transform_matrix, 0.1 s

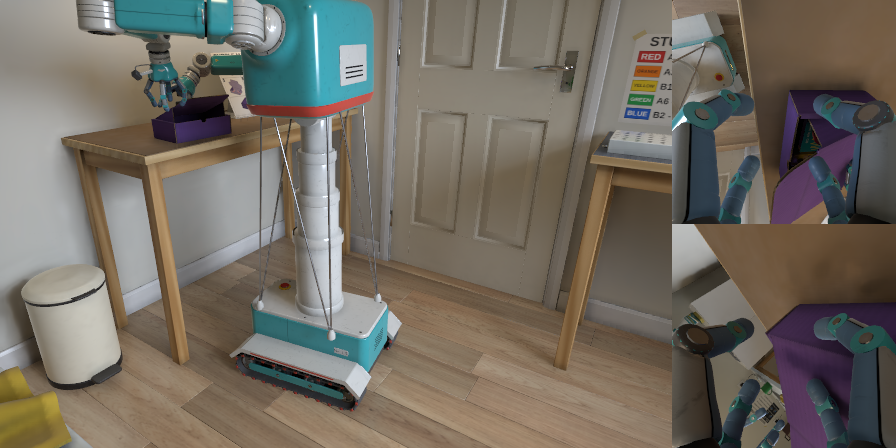R 585 3 899, 13 76 -64, -98 -1 -20, 64, tips 0 -40 123, 40 0 123, 0 38 122, -40 0 124. L 439 153 942, 13 -19 -97, 82 57 0, 66, tips 0 40 123, 40 0 123, 0 -40 123, -41 0 123. Base. Camera -653 1260 1133, 39 -84 -38, -91 -42 0
right matrix: 0.158 -0.979 0.128 0.585 -0.650 -0.006 0.760 0.003 -0.744 -0.203 -0.637 0.899; gripper: 0.064; thumb: 0.000 -0.040 0.123; index: 0.040 0.000 0.123; middle: 0.000 0.038 0.122; ring: -0.040 0.000 0.124
left matrix: -0.553 0.823 0.126 0.439 0.801 0.568 -0.189 0.153 -0.227 -0.004 -0.974 0.942; gripper: 0.066; thumb: 0.000 0.040 0.123; index: 0.040 0.000 0.123; middle: 0.000 -0.040 0.123; ring: -0.041 0.000 0.123
base: 0.000 0.000 0.000

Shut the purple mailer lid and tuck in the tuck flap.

right matrix: 0.178 -0.975 0.133 0.584 -0.657 -0.017 0.753 0.002 -0.732 -0.222 -0.644 0.884; gripper: 0.070; middle: 0.000 0.044 0.123
left matrix: -0.567 0.817 0.102 0.429 0.808 0.576 -0.126 0.114 -0.162 0.011 -0.987 0.937; index: 0.039 0.000 0.123; ring: -0.040 0.000 0.123
